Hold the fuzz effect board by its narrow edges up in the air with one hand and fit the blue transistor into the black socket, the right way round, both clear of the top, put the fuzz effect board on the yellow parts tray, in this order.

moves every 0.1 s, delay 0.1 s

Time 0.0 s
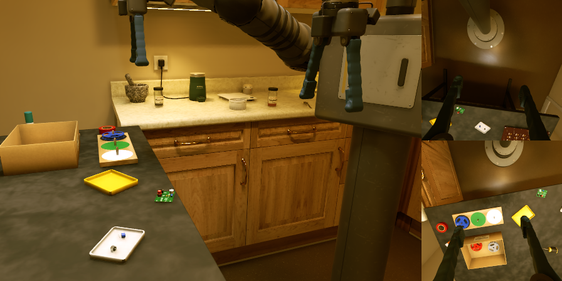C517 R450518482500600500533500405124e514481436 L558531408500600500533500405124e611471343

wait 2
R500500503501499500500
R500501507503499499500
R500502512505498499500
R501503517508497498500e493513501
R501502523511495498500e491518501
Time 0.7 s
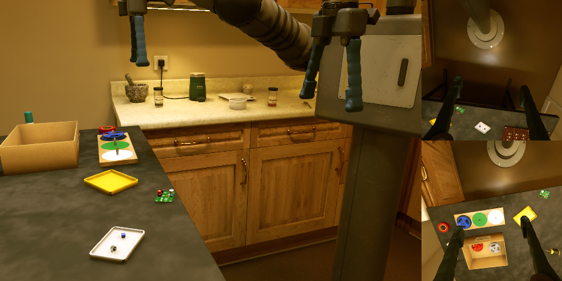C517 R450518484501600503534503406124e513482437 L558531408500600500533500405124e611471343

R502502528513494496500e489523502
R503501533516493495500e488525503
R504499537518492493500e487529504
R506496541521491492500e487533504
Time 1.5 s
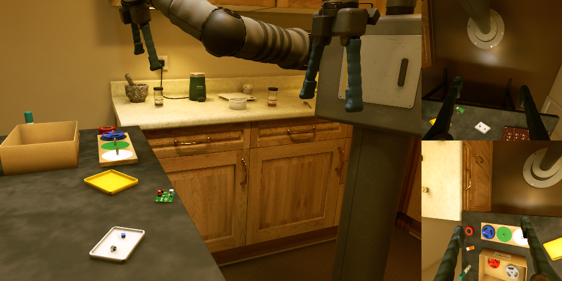C517 R453516506510591541552530420124e506499439 L558531408500600500533500405124e611471343

R513472536531489478500e488553514
R514467530532489475500e490556517
R514461522534491472500e491559520
R513457511536492468500e494562524
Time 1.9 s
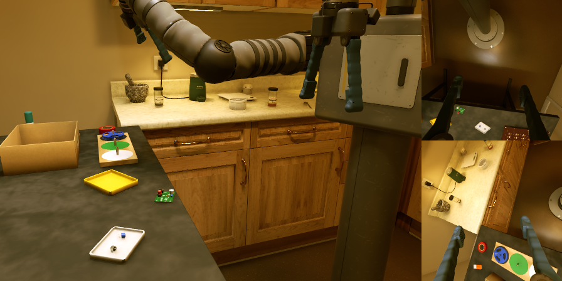C517 R457508518521568570569541440124e502515443 L558531408500600500533500405124e611471343

R512453498537495465500e496564528
R510451484539497462500e499565533
R508448469541501459500e501565539
R503446451545505456500e502565547
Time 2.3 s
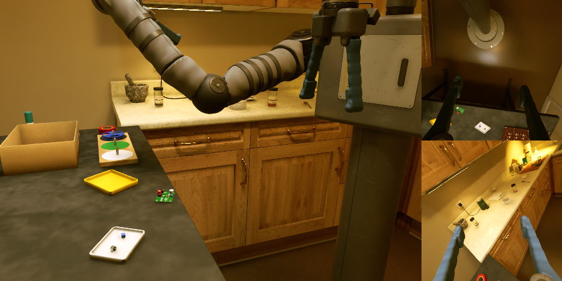C517 R461493520531524592587532462124e500535451 L558531408500600500533500405124e611471343

R497445430550510453500e503562555
R491448408555516454500e502556563
R488458386561520460500e501547570
R492476368566520473500e499536575
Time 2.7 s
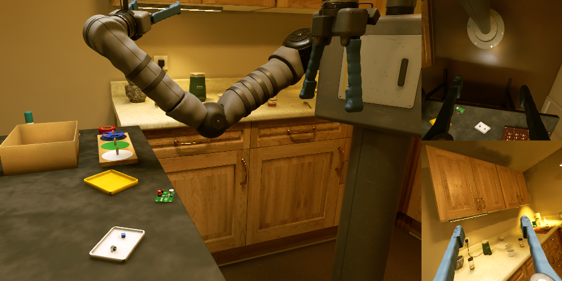C517 R461475501533458584594504465124e501555467 L558531408500600500533500405124e611471343

R506502355572512491500e497526578
R530533353576497509500e496516577
R554560367577478521500e496507571
R573578391574463526500e495500561
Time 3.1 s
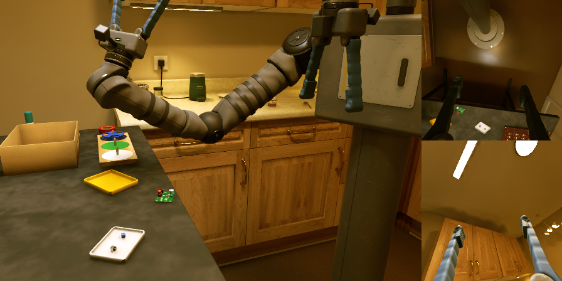C517 R463472456532408525589520458124e500565490 L558531408500600500533500405124e611471343

R585588415572455526500e493493549
R594595434571453527500e490486538
R597599447568459531500e485478526
R594597456558470539500e478468512
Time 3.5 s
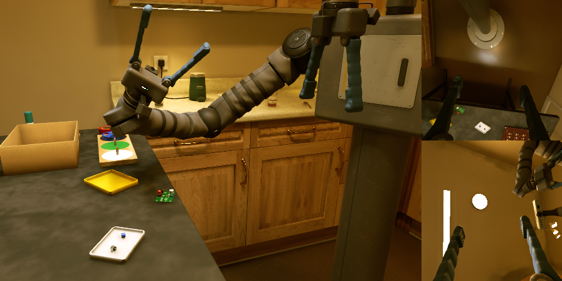C517 R489498424560424475580552530124e499565507 L558531408500600500533500405124e611471343

R583587463540482548500e473459498
R565572470519490553500e471452488
R546560477502493555500e471448483
R529551483491492554500e474447482
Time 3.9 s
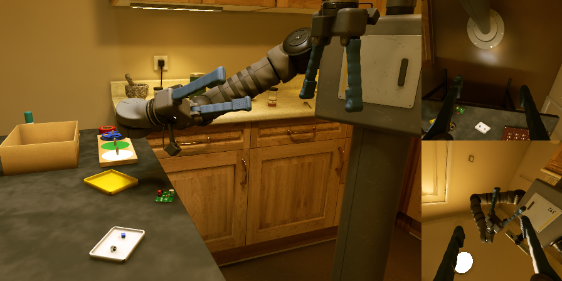C517 R519530410593483468535556575124e490550506 L558531408500600500533500405124e611471344

R516547488487490552500e477446483
R503545493486488549500e480447486
R492543498486486547500e484448489
R482540502487484545500e487450492
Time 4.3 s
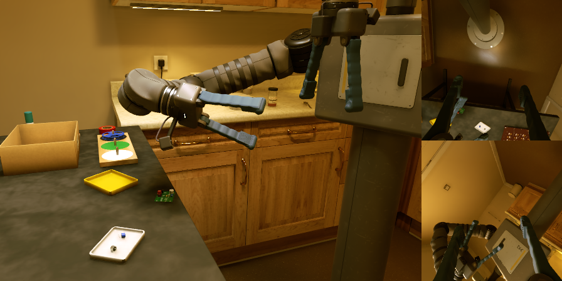C517 R525544406593528477495573568124e484538502 L558531408500600500533500405124e611471344

R473535505488483543500e489451494
R466531507490482540500e492453496
R460526509491482538500e494455498
R456521511493482536500e496458500
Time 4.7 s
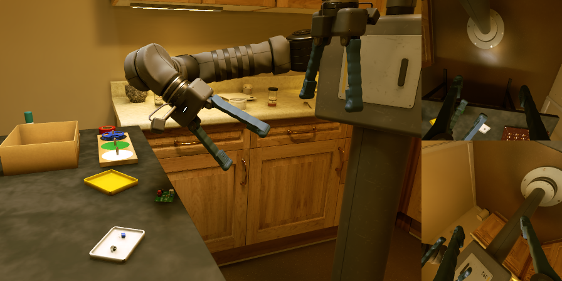C517 R516558408570570486444567549124e480519499 L558531408500600500533500405124e611471344

R454515512495482533500e498460502
R453510513496483531500e499462502
R453506514498483528500e500465503
R454502514499484526500e501468504
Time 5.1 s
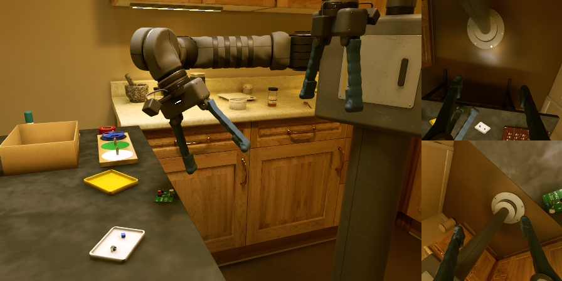C517 R504562411546588491418546533124e479509500 L558531408500600500533500405124e611471344

R456500514500486523500e502471504
R460497513501487521500e502474504
R464496512501488518500e502477504
R468494511502490516500
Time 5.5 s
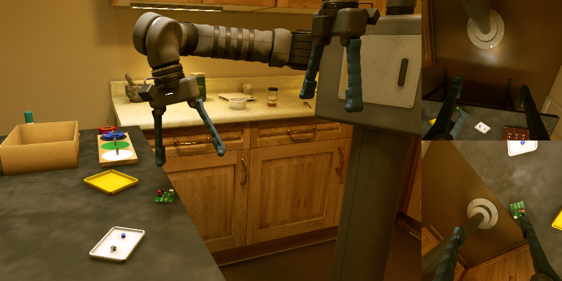C517 R489563415522597496404522517124e480499501 L558531408500600500533500405124e611471343

R472494510502491514500
R477494509502493511500
R482495507501494509500
R487497505501496506500
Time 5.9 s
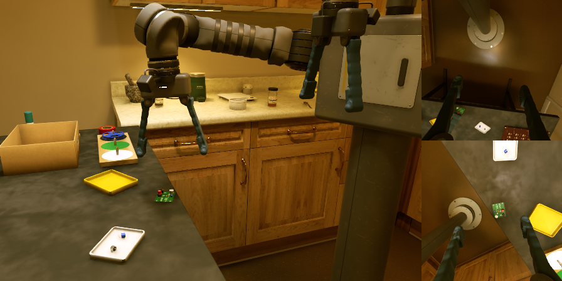C517 R479561418506600499400506507124e480494503 L558531408500600500533500405124e611471343

R492498503501498504500
hold
hold
hold
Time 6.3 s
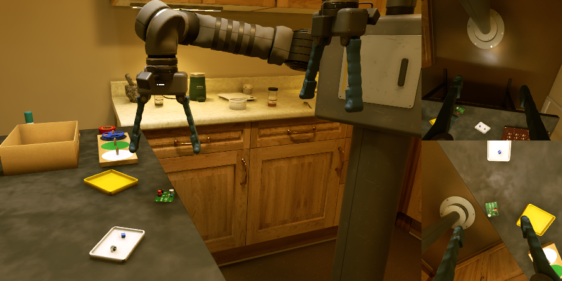C517 R476560420500600500400500503124e481492503 L558531408500600500533500405124e611471343

R500501500500500500460 L499500500501499501460
R500506500500500500460 L497500499504496503460
R500513500500500500460 L493500497509491507460
R499522500 L487500495516484512460
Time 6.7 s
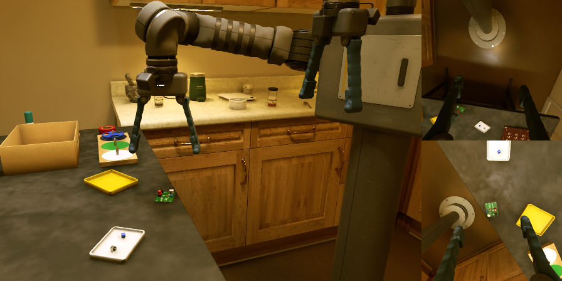C517 R476561420500600500400500503124e481492503 L558531408498600502535503406113e612472343

R499530500 L482499493523478516460
R499537500500500500460 L479499491529474517500
R499542501500500500460 L478498490533473517500
R499539501 L477497490536473515500
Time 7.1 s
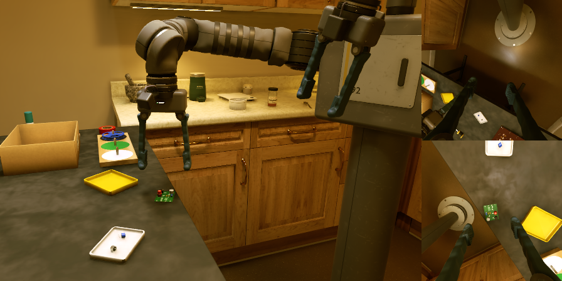C517 R475573420500600500400500503084e480498503 L551531405475593528555538425061e625491330

R500533501 L478497490536475513500
R500525500 L481497491533479511500
R500519500 L485498492527484508500
R500514500 L489498494520489506500
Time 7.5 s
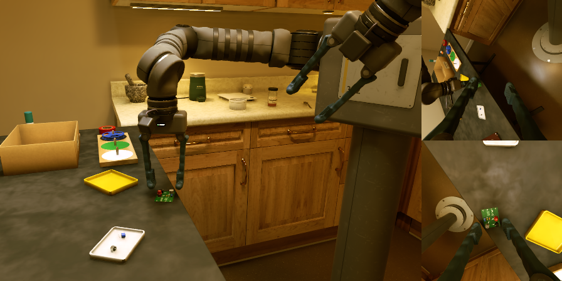C517 R475582420500600500400500503046e479503502 L544530402453573550563567461061e639511325

R500510500 L492498496514493504500
R500506500
L498500499504499501500
R500501500
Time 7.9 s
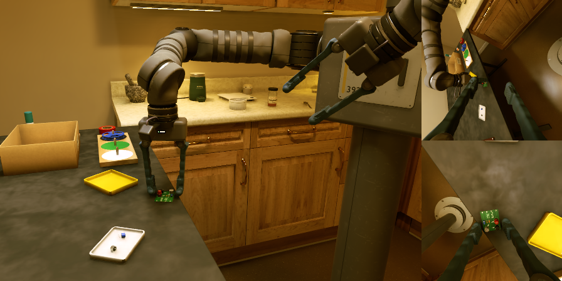C517 R475585420500600500400500503046e479504502 L543529401448565555562573473061e643517325

hold
L500500500
hold
R500500500500500500481
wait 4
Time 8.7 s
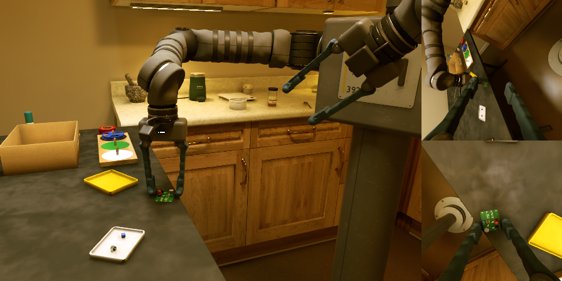C517 R475585420500600500400500503045e479505502 L542529401448564556562574473061e644518325

hold
hold
hold
R500501500500500500494
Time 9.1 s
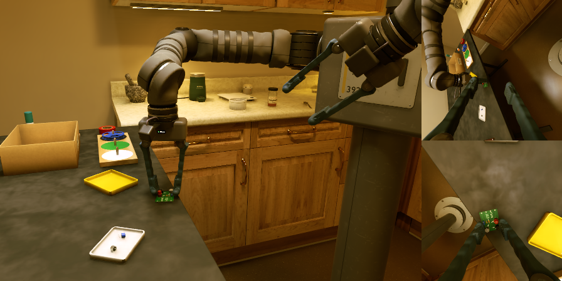C517 R475585420500600500400500503032e479505502 L542529401448564556562574473061e644518325

hold
hold
hold
hold
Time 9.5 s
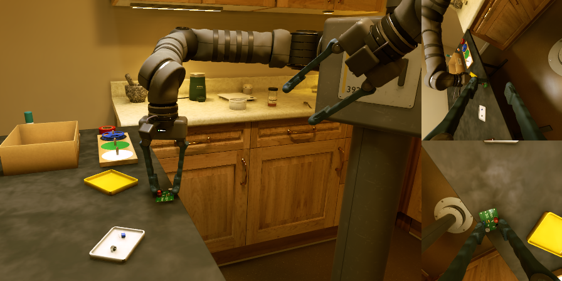C517 R475584420500600500400500504030e479504502 L543529401448564556562574473061e644518325

hold
R500503500500500499514
hold
R500502500
hold
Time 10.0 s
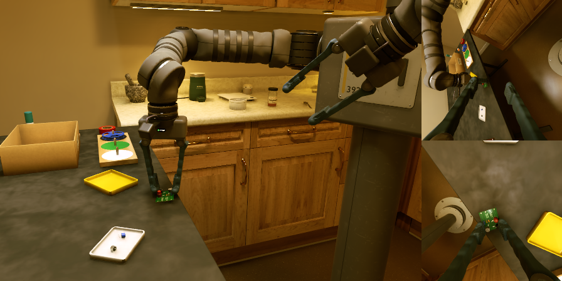C517 R475584420500600500400500504035e479504502 L543529401448564556562574473061e644518325

R500503500
hold
R501502500
R500503500
hold
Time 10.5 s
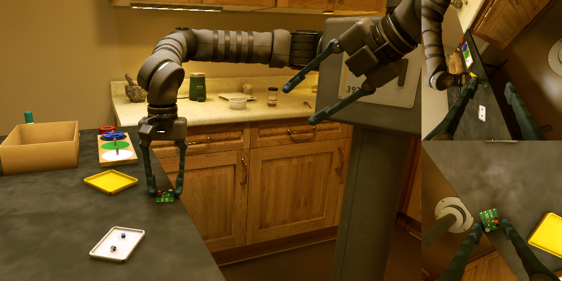C517 R475585420500600500400500504044e479505502 L542529401448564556562574473061e644518325

hold
hold
hold
R500500499500493500495
R499500499500488500500
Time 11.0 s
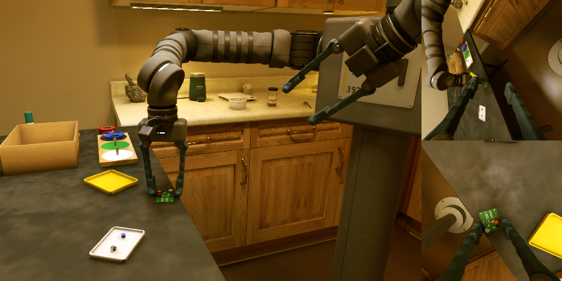C517 R475585420500600500400500504044e479505502 L542529401448564556562574473061e644518325

R499500498500488500500
hold
hold
R500500500
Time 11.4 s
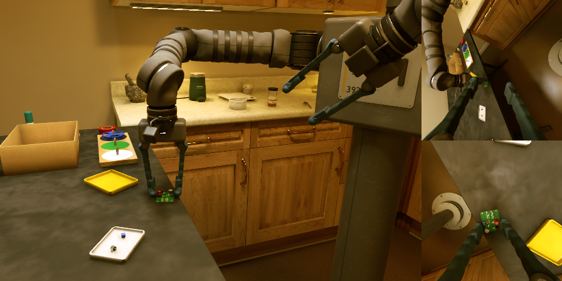C517 R475586420500600500400500493039e479504501 L542529401448564556562574473061e644518325

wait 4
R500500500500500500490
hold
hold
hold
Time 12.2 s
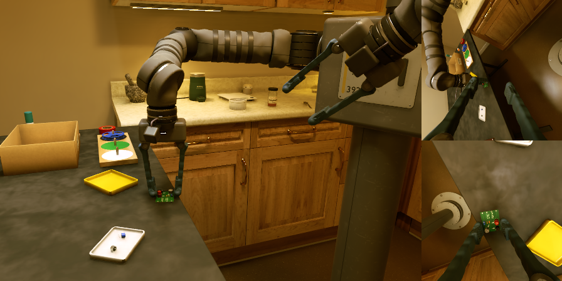C517 R475586420500600500400500492035e479504502 L542529401448564556562574473061e644518325

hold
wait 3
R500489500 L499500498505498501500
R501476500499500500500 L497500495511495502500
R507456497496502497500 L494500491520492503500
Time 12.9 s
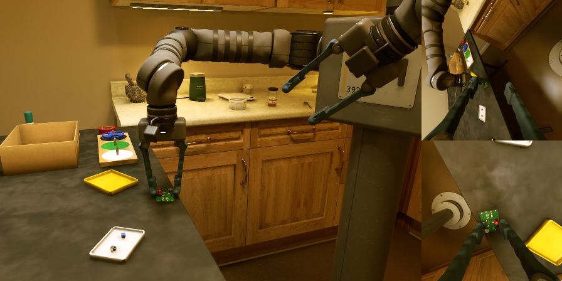C517 R475584420500600500400500492033e479504502 L542529401447563557562575476061e644518325

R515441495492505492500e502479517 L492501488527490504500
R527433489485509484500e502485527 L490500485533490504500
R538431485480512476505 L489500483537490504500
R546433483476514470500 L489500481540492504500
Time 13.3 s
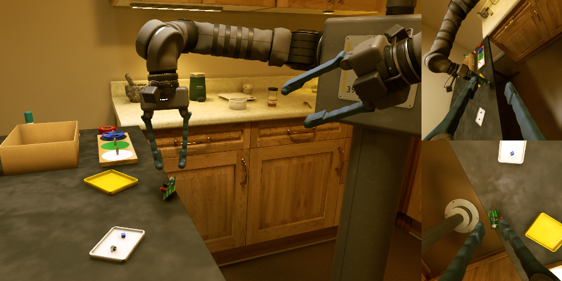C517 R480566417510599489400510498029e480498507 L540529397439542567560580505061e652530327

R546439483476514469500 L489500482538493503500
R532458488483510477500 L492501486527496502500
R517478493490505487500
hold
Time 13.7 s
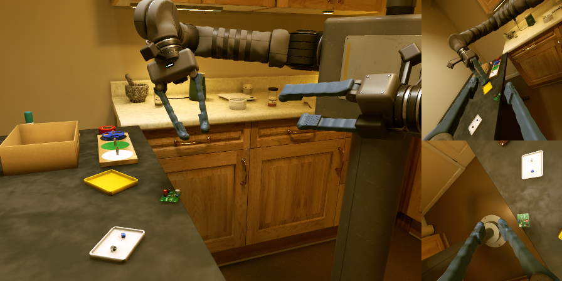C517 R493548413534587464408538506029e481501518 L537529392433513573556573539061e659547333

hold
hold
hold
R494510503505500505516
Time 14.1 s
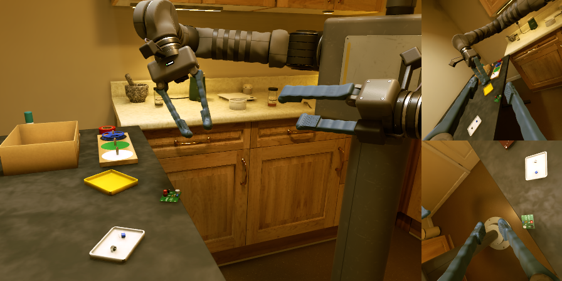C517 R494547412536585462409541505029e481502519 L536529391433511573556572541061e659549334

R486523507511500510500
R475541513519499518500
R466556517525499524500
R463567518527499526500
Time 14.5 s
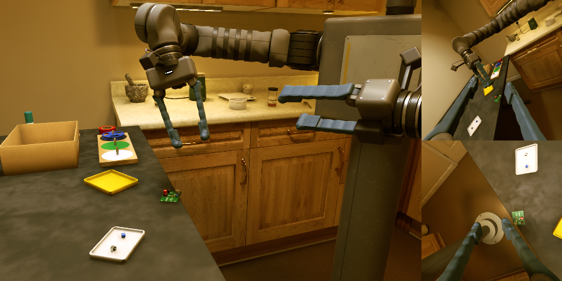C517 R489555415525593474405529509045e480501516 L536529391433511573556572541061e659549334

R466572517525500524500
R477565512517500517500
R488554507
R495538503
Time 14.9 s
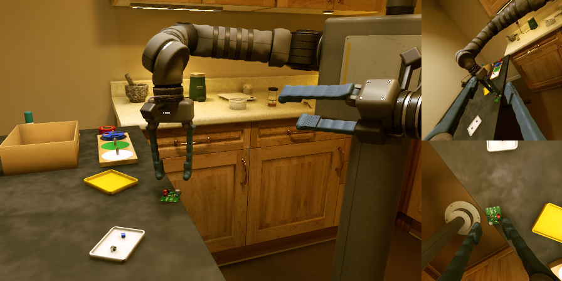C517 R480577420502600498401503513045e479501504 L536529391433511573556572541061e659549334

R499526501
R500514500
hold
R500502500
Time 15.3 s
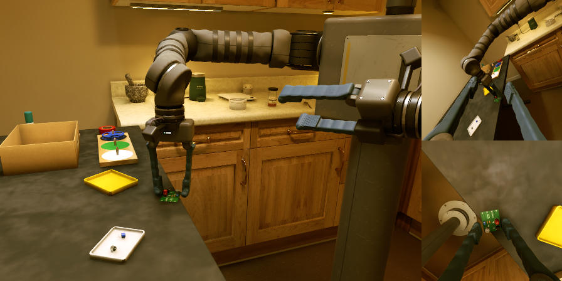C517 R479586420500600500401500513045e479505502 L537529391433511573556572541061e659549334

hold
hold
R500500500500500500482
hold
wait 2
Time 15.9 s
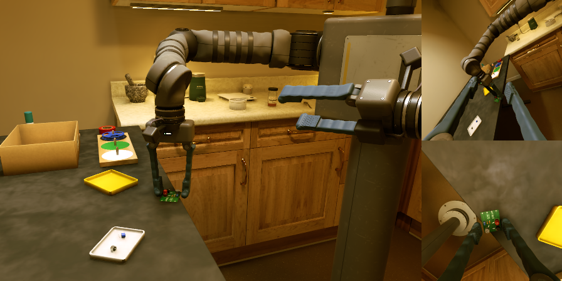C517 R479586420500600500401500513040e479505502 L537529391433511573556572541061e659549334

hold
hold
R500501500500500500492
hold
